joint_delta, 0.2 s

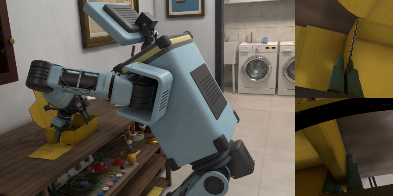R joints 110 13 -89 58 -79 106 -138, 538 -112 840, -46 -4 -89, 9 -100 0, 9. L joints 135 23 -125 104 -112 59 -84, 565 116 832, 43 4 -90, 9 -100 0, 2. Torso joints 376. Base. Camera -366 1176 1344, 39 -89 -25, -92 -39 -5

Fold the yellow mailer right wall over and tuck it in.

R494495494494493496493499 L500501500501494497502498 B500500500
